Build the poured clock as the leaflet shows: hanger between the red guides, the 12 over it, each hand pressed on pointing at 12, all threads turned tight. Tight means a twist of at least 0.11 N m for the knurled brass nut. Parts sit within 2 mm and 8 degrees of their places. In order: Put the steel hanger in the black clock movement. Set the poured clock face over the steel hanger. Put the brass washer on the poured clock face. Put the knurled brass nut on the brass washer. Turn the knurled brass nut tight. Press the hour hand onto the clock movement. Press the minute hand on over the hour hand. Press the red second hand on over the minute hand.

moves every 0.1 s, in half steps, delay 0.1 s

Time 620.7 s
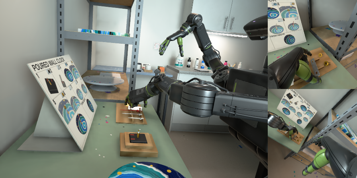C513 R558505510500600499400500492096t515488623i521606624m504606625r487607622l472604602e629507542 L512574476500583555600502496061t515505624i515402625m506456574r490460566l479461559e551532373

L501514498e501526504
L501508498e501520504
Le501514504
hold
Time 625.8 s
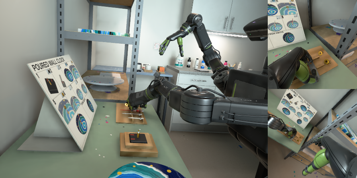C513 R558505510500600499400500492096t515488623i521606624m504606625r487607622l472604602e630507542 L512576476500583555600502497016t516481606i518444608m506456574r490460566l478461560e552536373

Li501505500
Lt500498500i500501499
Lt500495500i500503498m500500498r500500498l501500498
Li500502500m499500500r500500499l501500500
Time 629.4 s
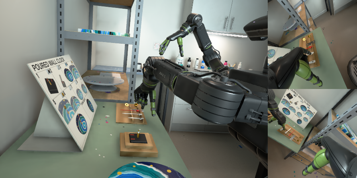C513 R558505510500600499400500492096t515488623i521606624m504606625r487607622l472604602e629507542 L524564435507599488526486404072t515512623i515395624m506457574r490460566l479461560e551523347

L510496472489526503500
L508498479492518502500
L507498488494512502500
L504498493
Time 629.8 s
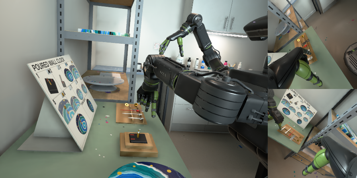C513 R558505510500600499400500492096t515488623i521606624m504606625r487607622l472604602e629507542 L525564430502598481512481403072t515512623i515395624m506457574r490460566l479461560e551523346

hold
hold
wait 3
B501496499
B502486497
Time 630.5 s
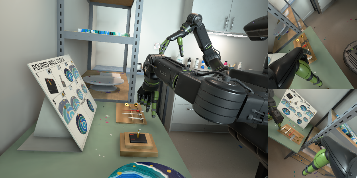C513 R558505510500600499400500492096t515488623i521606624m504606625r487607622l472604602e629507542 L526564430502598480511480403072t515512623i515395624m506457574r490460566l479461560e551523347

L501500502 B504472495
B506461493
B508455492
B508455492
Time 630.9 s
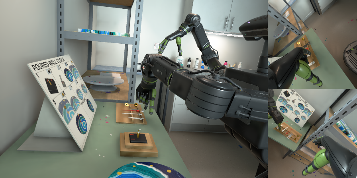C513 R557505524500600500400500494096t515488623i521606624m504606625r487607622l472604602e628508557 L523564444502598480510480402072t515512623i515395624m506457574r490460566l479461560e546523364

B506461493
B504472495
B502486498
hold
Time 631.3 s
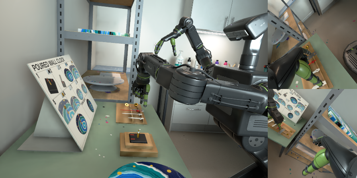C513 R555506541500600499400500496096t515488623i521606624m504606625r487607622l472604602e628507569 L520564462501598480508479402072t515512623i515395624m506457574r490460566l479461560e543523376

hold
hold
hold
hold
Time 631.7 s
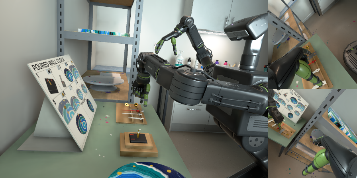C513 R555505539500600500400500496096t515488623i521606624m504606625r487607622l472604602e628507569 L520564460501598480508480402072t515512623i515395624m506457574r490460566l479461560e543523377

hold
hold
hold
hold
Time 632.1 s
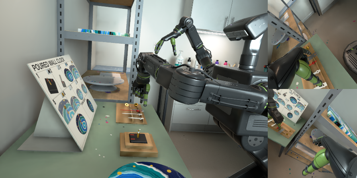C513 R555505540500600499400500496096t515488623i521606624m504606625r487607622l472604602e628507569 L520564461501598480508480402072t515512623i515395624m506457574r490460566l479461560e543523377

hold
hold
hold
hold
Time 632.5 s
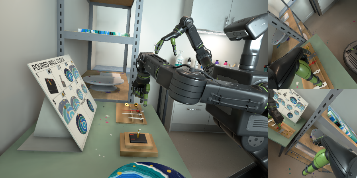C513 R555505540500600499400500496096t515488623i521606624m504606625r487607622l472604602e628507569 L520564461501598480508480402072t515512623i515395624m506457574r490460566l479461560e543523377

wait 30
L493506498
L482514497
L472522498
L466526498
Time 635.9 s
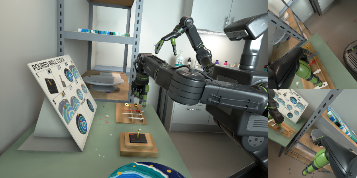C513 R555505540500600499400500496096t515488623i521606624m504606625r487607622l472604602e628507569 L517567461502598480508480402072t515512623i515395624m506457574r490460566l479461560e542525378

L465528496
L468528497
L479524498501502502500
L489520497
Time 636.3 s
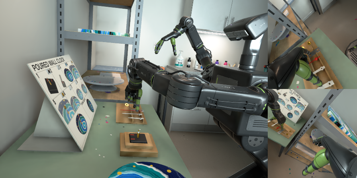C513 R555505540500600499400500496096t515488623i521606624m504606625r487607622l472604602e628507569 L510573461502598480508480402072t515512623i515395624m506457574r490460566l479461560e542529380

L497510497
L501504498
L505504496
L511504497
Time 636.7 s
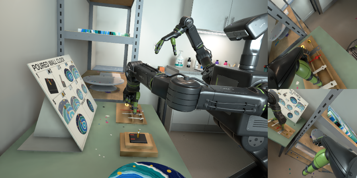C513 R555505540500600499400500496096t515488623i521606624m504606625r487607622l472604602e628507569 L509575461501598481507481402072t515512623i515395624m506457574r490460566l479461560e542530380

L515504495i501500500
L517502495
L519500494
L519496494i502502501
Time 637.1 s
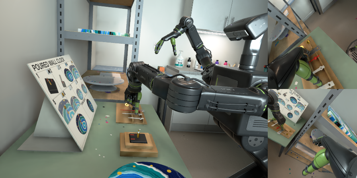C513 R555505540500600499400500496096t515488623i521606624m504606625r487607622l472604602e628507569 L512575460501598481508481402073t515512623i514393623m506457574r490460566l479461560e542530378

L513482494
L507468496i502502501e502474499
L504464499i500501500
L502470499i499500500
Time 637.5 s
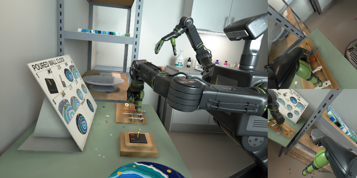C513 R555505540500600499400500496096t515488623i521606624m504606625r487607622l472604602e628507569 L514571460501598480507480402072t515512623i516395624m506457574r490460566l479461560e542526377

L502482499i499499500
hold
L501498498
hold
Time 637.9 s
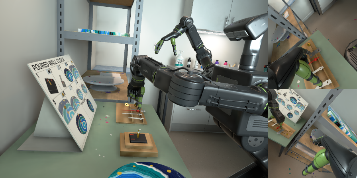C513 R555505540500600499400500496096t515488623i521606624m504606625r487607622l472604602e628507569 L514568460501598480507480402072t515512623i515394624m506457574r490460566l479461560e542525378

hold
L502498499502500499500t500489501i500511501
L503500503
L507502508504498501500t500488500i500513499
L510504514506498500500t500490496i500513488
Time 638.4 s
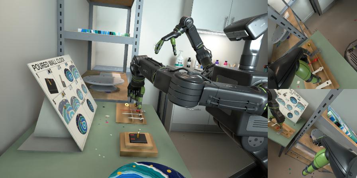C513 R555505540500600499400500496096t515488623i521606624m504606625r487607622l472604602e628507569 L515568461501598482508482402054t515500624i515407625m506457574r490460566l479461560e542526378

L511506515506500500500t500489489i500515483
L509506516507500502500t501488484i501510486
L510506518509498501500t501490487i501510494
L512504517508498500500t501489493i501503499
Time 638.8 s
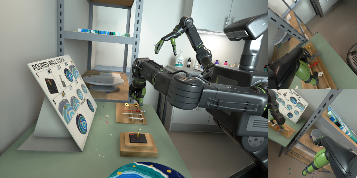C513 R555505540500600499400500496096t515488623i521606624m504606625r487607622l472604602e628507569 L517570465501599487509487401029t517484609i516425608m506457574r490460566l479461560e542528378

L511506515508500500500t500497498i501504500
L509506516507500502500t500496499
L510506518507498502500
L512506517506500500500
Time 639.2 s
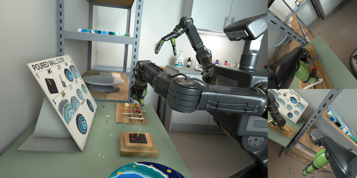C513 R555505540500600499400500496096t515488623i521606624m504606625r487607622l472604602e628507569 L518571470500600492509492401021t517478607i517429608m506457574r490460566l479461560e542530378

L512506517508500500500t500500499i500504499r500500499l500500499
L510504518509500501500t500499500i499501500r500500499l500499500
L509504516507498502500t500497499i500504499m500500499l500500499
L510504514506498500500t500499500i500498500m500499500r500500501l501500500
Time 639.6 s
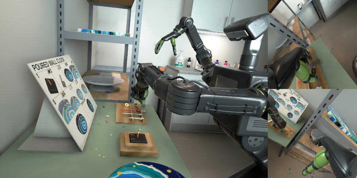C513 R555505540500600499400500496096t515488623i521606624m504606625r487607622l472604602e628507569 L520573474499600497510497401018t516477606i517431607m506457574r490460565l478461559e542532379

L507504510i500498500m500500501
L504502505504500501500m500500501l500500501
L502500501
hold
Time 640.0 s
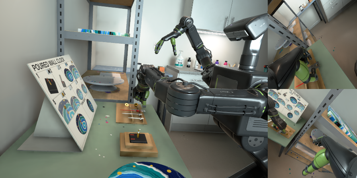C513 R555505540500600499400500496096t515488623i521606624m504606625r487607622l472604602e628507569 L521574476500600500510500401019t516476606i517429607m506456575r490460566l479461560e542533379

hold
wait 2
L502506499
L500514500
L499520498
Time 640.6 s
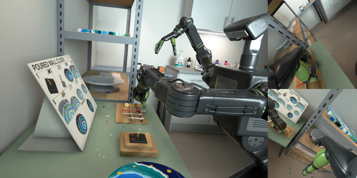C513 R555505540500600499400500496096t515488623i521606624m504606625r487607622l472604602e628507569 L521576476499600500510500401019t516476606i517429607m506456575r490460566l478461560e542534379

L499524498
L501524498
L502520499
L501512498e500498500
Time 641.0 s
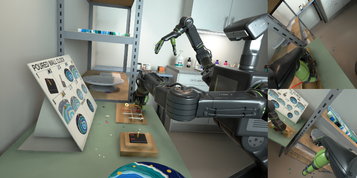C513 R555505540500600499400500496096t515488623i521606624m504606625r487607622l472604602e628507569 L521581476499600500510500401019t516476606i517429607m506456575r490460566l478461560e542537379

L501508498e500496500
hold
hold
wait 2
Lt501495501i500504501
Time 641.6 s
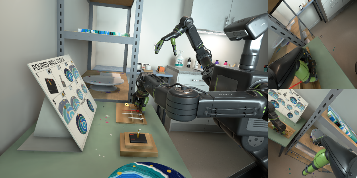C513 R555505540500600499400500496096t515488623i521606624m504606625r487607622l472604602e628507569 L521582476499600500510500401019t516476606i517430607m506456575r490460566l478461560e542537379

hold
Lt501496500i501505500
Li501505500
Lt500499500i500505500
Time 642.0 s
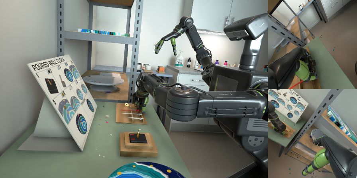C513 R555505540500600499400500496096t515488623i521606624m504606625r487607622l472604602e628507569 L521582476499600500510500401011t517472606i518435608m506456575r490460566l478461560e542537379

Lt500498500i500505500
Lt500499500i500501500
Lt500499499i500502499m500500499r500500499l501500499
L499502498t500497498i501504498m500500497r500500497l501500497
hold
Lt500496498i501506498m500500497r500500497l501500497
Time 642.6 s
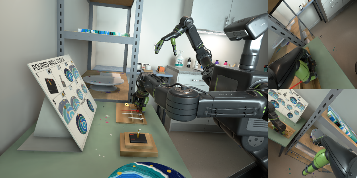C513 R555505540500600499400500496096t515488623i521606624m504606625r487607622l472604602e628507569 L521582476499600500510500401010t518471606i518436608m506456572r490460564l479461558e542537379

Lm500500497r500500497l501500497
Lm500500497r500500497
Lm500500497r500500497l500500498
hold
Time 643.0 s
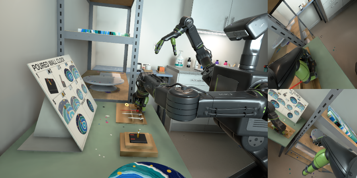C513 R555505540500600499400500496096t515488623i521606624m504606625r487607622l472604602e628507569 L521582476499600500510500401010t518471607i518436608m506456568r490460560l479461554e542537379

L501500498m500500497r500499497l500500498
L501496498
L499490498m500500497l500499498
L499476498r499499498
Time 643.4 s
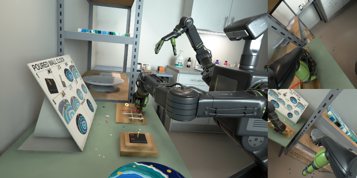C513 R555505540500600499400500496096t515488623i521606624m504606625r487607622l472604602e628507569 L521581476500600500510500401010t518471607i518436608m506456565r490459558l479460552e542537379

L501462498
L502460499m500499499r500499499l500499499
L502468499
L502480499m500499499r500498499l500499500
